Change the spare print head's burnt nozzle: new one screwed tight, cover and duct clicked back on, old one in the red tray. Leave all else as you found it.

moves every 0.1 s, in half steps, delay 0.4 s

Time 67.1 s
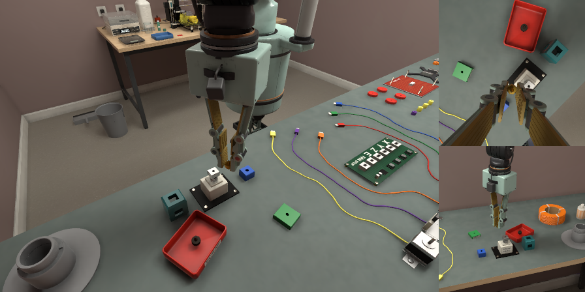C540 R500588344501600499410502543018e510398395

hold
hold
R500502500
R500504500
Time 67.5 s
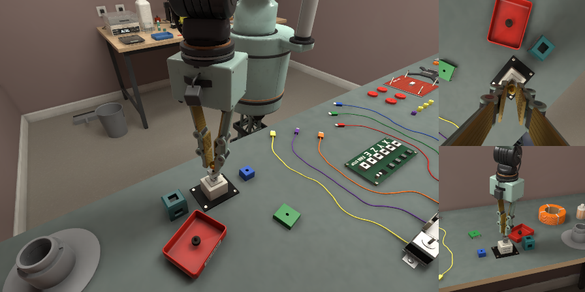C540 R493593347500600500410500543018e505400393

R498504499
hold
hold
hold
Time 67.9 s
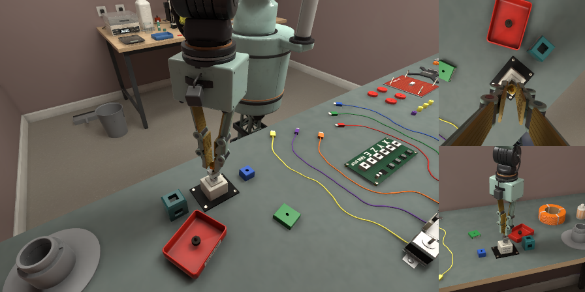C540 R493593347500600500410500543018e505400393

R500504500
R500510500
R500512500
R500512500
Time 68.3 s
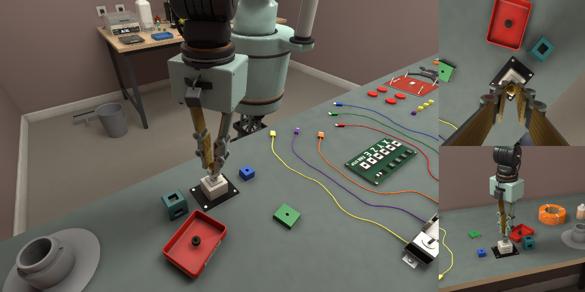C540 R493593347500600500410500543018e505401393

hold
hold
R500504500500534500500
R500504500500568500500
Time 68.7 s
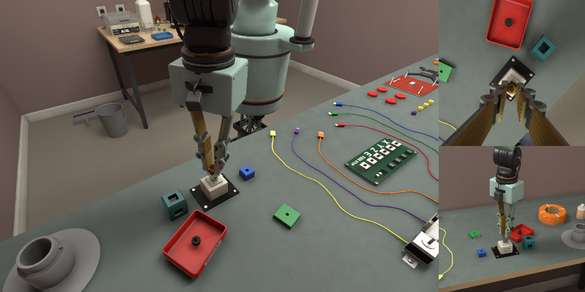C540 R493595347500600500410500543018e504402392

R500504500500578500500
R500504500500580500500
R500504500500580500500
R500504500500580500500
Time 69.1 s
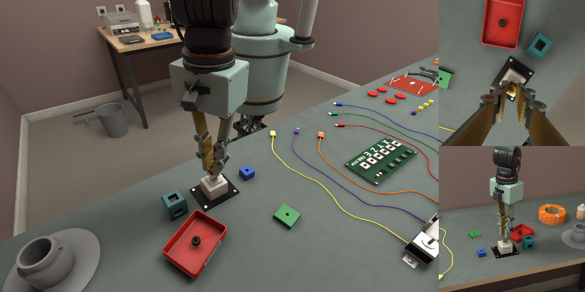C540 R493595347500600500418500558018e504402391

R500504500500580500500
R500504500499580502500
R500504500500580500500
R500504500500580500500
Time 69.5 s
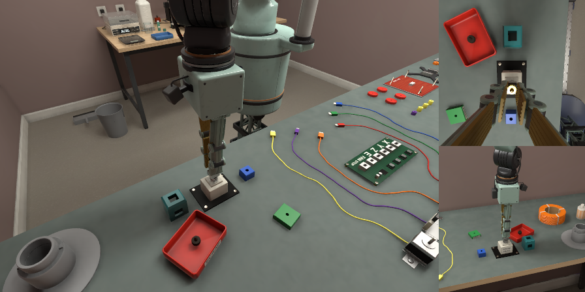C540 R493595347500600500465500594018e504402391

R500504500498580499500
R500504500500580500500
R500502500500580500500
R500502500500580500500
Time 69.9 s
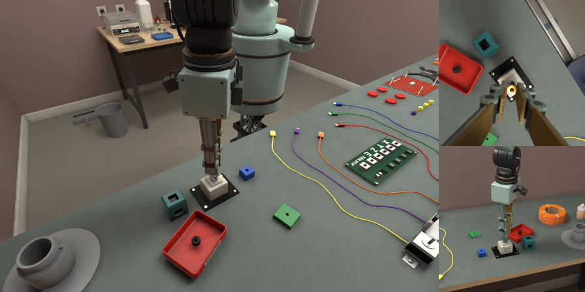C540 R493596347500600500525500597018e505402391

R500502500500580500500
R500502500500580500500
R500502500500580500500
R500502500500580500500
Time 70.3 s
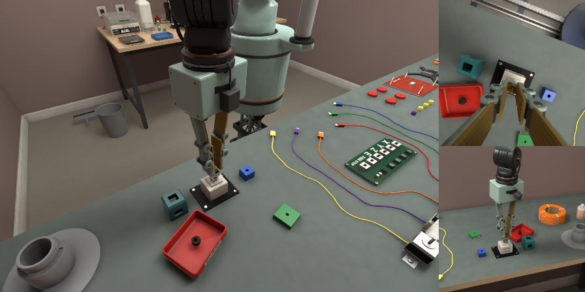C540 R493596347500600500575500566018e504402391

R500502500500580500500
R500502500500580500500
R500502500500580500500
R500502500500578500500
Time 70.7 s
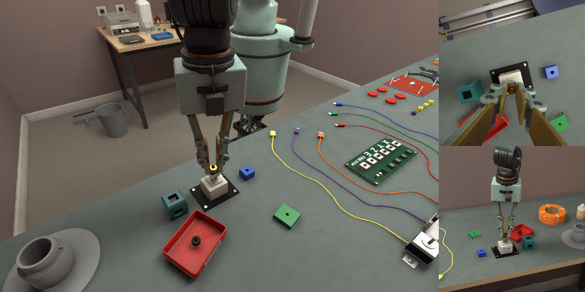C540 R493596347500600500598500518018e504402391

R500502500500578500500
R500502500500580500500
R500502500500580500500
R500502500500580500500
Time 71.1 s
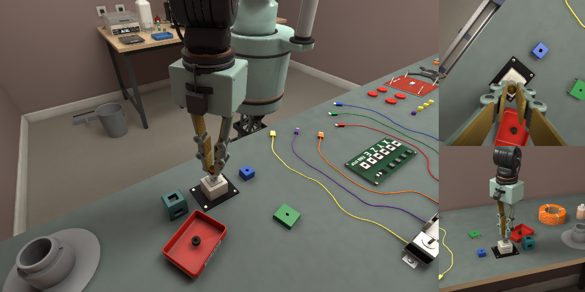C540 R493596347500600500588500452018e504402391

R500502500500580500500
R500502500500578500500
R500502500500578500500
R500502500500580500500
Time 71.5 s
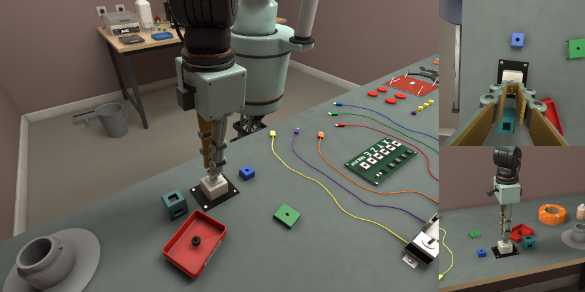C540 R493596347500600500545500411018e504402391

R500502500500580500500
R500502500499578502500
R500502500500578500500
R500502500498578499500
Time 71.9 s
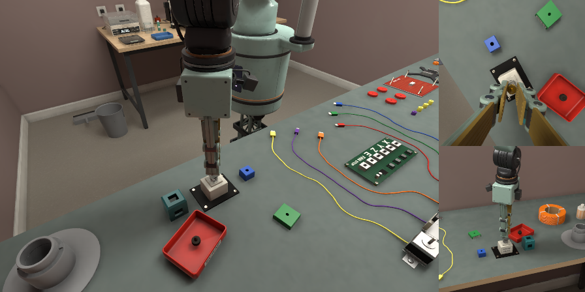C540 R493596347500600500486500401018e504402391

R500502500498580499500
R500502500500580500500
R500502500500578500500
R500502500500578500500
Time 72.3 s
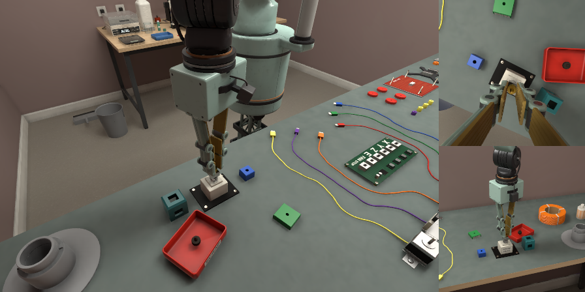C540 R493596347500600500432500427018e505403391

R500502500500574500500
R500502500500546500500
hold
R500502500500502500500
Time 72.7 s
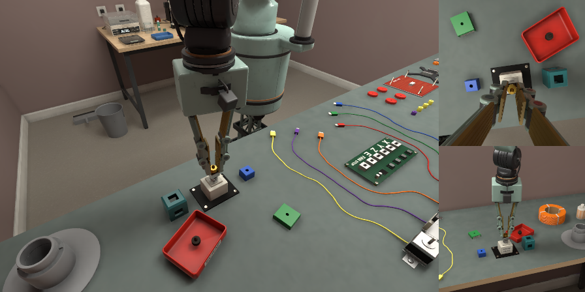C540 R493596347500600500402500478018e504402391

hold
hold
R500502500500498500511
hold
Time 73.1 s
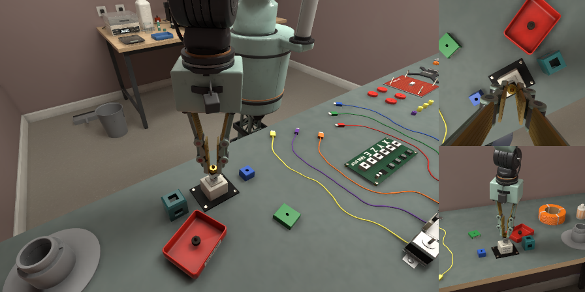C540 R493596347500600500400500506018e504402391

R500502500500500500500
hold
R500498500500494500500
R500498500500466500500
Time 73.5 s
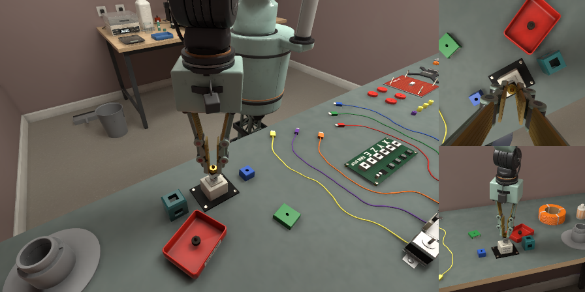C540 R493596347500600500400500506018e504402391

R500500500500436500500
R500500500500422500500
R500500500500418500500
R500500500500420500500
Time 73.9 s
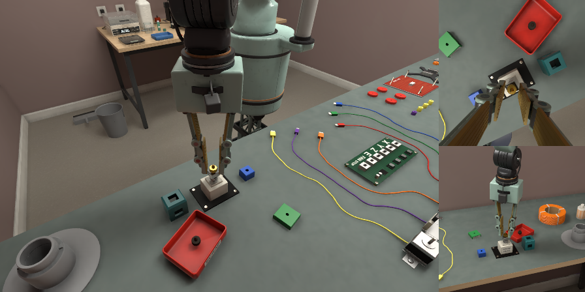C540 R493596347500600500400500501029e504403391

R500500500500420500500
R500500500500420500500
R500500500500420500500
R500500500500420500500
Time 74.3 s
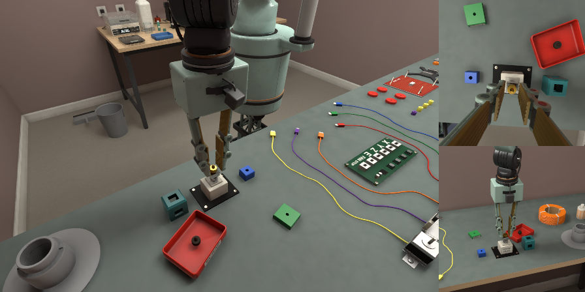C540 R493596347500600500412500452029e504402391

R500500500500420500500
R500500500500422500500
R500500500500420500500
R500500500500420500500
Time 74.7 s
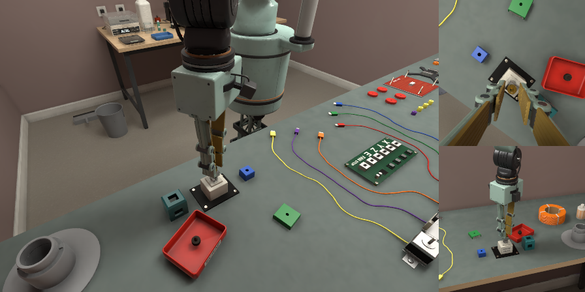C540 R493596347500600500463500407029e504402391

R500500500500420500500
R500500500500420500500
R500500500500422500500
R500500500500422500500
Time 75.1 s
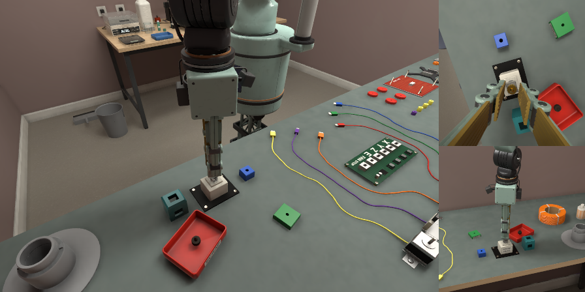C540 R493596347500600500523500403029e504402391

R498500499500420500500
R500500500500420500500
R500500500500420500500
R500500500500420500500
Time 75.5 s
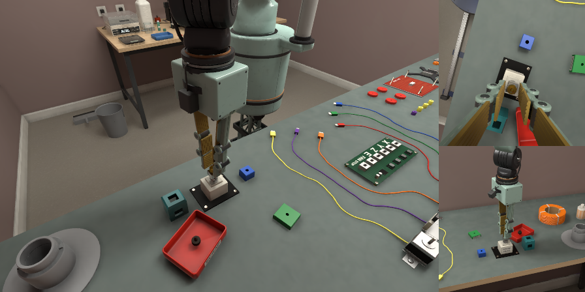C540 R493596347500600500575500434029e504402391

R500500500500420500500
R500500500500420500500
R500500500499422502500
R500500500499422502500
